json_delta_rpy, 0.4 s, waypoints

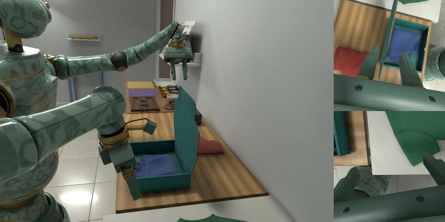R 427 -282 200, 25 5 -97, 21 -98 0, 110. L 638 118 371, 2 -57 -82, -100 -2 -1, 36. Base. Camera 424 -746 572, 18 91 -37, 98 -17 4

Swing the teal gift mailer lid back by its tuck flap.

{"right": {"position": {"x": -0.1, "y": 0.0, "z": 0.0}}, "left": {"position": {"x": 0.5, "y": -12.9, "z": -18.4}, "grip": 0.29}, "base": {"forward": 0.2, "left": -0.2, "turn_left": 0.0}}
